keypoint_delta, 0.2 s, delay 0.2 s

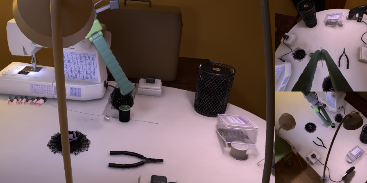R -13 367 845, 48 86 18, 34 0 -94, 1. Camera 524, 3 41 91, 100 -6 0

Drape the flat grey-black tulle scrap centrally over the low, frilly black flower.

R494500498500501494497501503
